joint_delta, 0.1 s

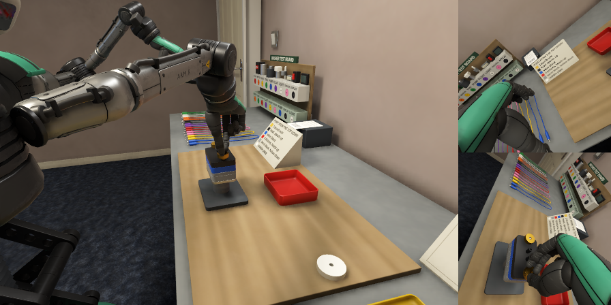R joints 110 35 -88 90 105 -60 -17, 562 -14 955, 1 0 -100, 35 93 0, 4, tips 12 36 124, 24 58 125, 6 54 123, -10 40 66, -21 39 60. L joints 97 78 -50 116 82 -91 35, 487 325 1068, 0 0 -100, -100 0 0, 96, tips 15 12 123, 21 -106 124, 4 -106 125, -12 -107 122, -28 -104 102. Torso joints 167. Camera 473 -537 1165, 19 90 -39, 98 -22 -3

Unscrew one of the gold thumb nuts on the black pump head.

R442419568339615346147511t498498500i500500500m502517507r499500500l500500500 L500498499496499501497500
